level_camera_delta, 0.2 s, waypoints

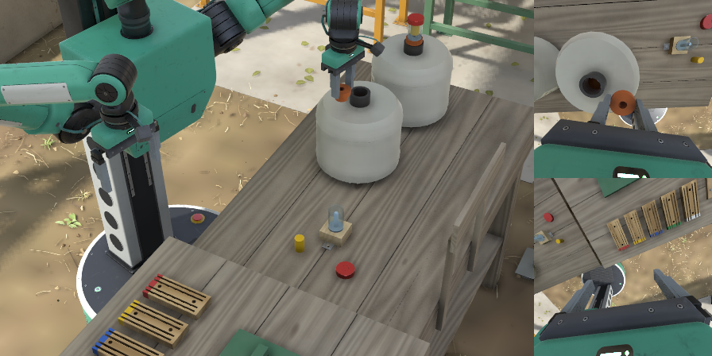R -305 1015 1196, 0 100 0, -69 0 -72, 110. L 136 1182 1677, 0 100 0, -69 0 -73, 43. Camera 1455, -3 66 75, 100 4 0

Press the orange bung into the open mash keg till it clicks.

R500500500500500500500 L522503520500500500490
